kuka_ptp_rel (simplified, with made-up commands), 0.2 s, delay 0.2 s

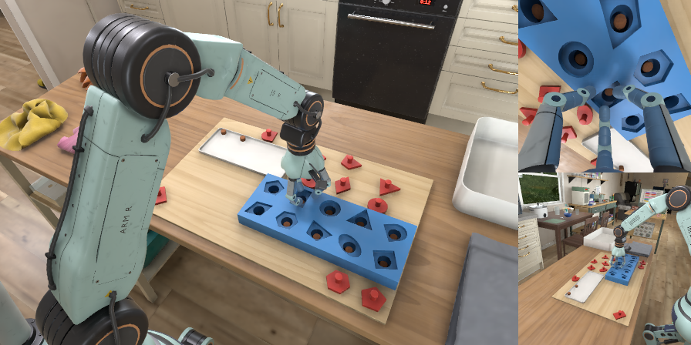R joints 13 18 105 0 44 -123, 444 -113 861, 2 -5 -100, -36 93 -5, 30, tips 0 -23 147, 20 11 146, -20 11 147. Torso joints 172. Base. Camera -78 -353 1526, 57 40 -71, 50 -86 -8

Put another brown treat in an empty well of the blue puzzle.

PTP_REL {A1 -4.22, A2 0.91, A3 -3.09, A4 -0.48, A5 2.20, A6 4.43}
GRIP(29.8)
